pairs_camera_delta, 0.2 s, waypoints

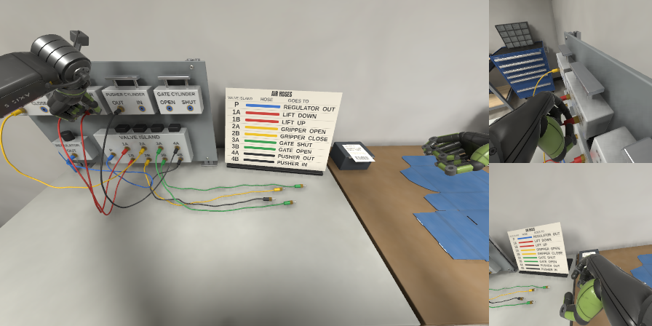R 430 -6 406, -77 39 51, 17 -64 75, 15, tips 17 25 106, 17 68 107, 6 43 74, -10 40 66, -21 39 59. L -463 -148 526, -1 33 94, 100 -3 3, 0, tips 15 -37 105, 18 -57 109, 7 -45 63, -11 -43 56, -22 -42 51. Base. Camera 1345, 0 -77 -64

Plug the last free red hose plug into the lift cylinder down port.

R: position x=+1 y=+0 z=+2 rotation rx=-0.1 ry=+0.0 rz=+0.1 grip=+1 thumb thumb_x=+0 thumb_y=+1 thumb_z=+0 index index_x=+0 index_y=+0 index_z=+0 middle middle_x=+0 middle_y=+0 middle_z=+0 ring ring_x=+0 ring_y=+0 ring_z=+0 little little_x=+0 little_y=+0 little_z=+0 | L: position x=+4 y=-2 z=+3 rotation rx=+0.2 ry=+0.6 rz=+0.7 thumb thumb_x=+6 thumb_y=-21 thumb_z=-14 index index_x=+5 index_y=+24 index_z=-18 middle middle_x=+0 middle_y=+0 middle_z=+0 ring ring_x=+0 ring_y=+0 ring_z=-1 little little_x=+0 little_y=+0 little_z=+0
